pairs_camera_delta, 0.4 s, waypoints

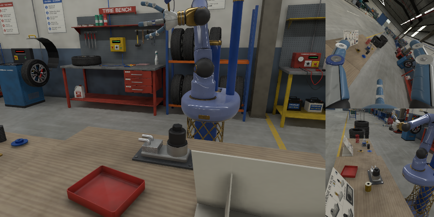R -81 -386 920, -99 5 12, 8 -49 87, 142, tips 0 -82 147, 71 41 147, -71 41 147. Camera 475, -1 -95 -30

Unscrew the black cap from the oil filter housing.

position x=-41 y=+108 z=-45 rotation rx=+13.8 ry=-11.2 rz=-6.5
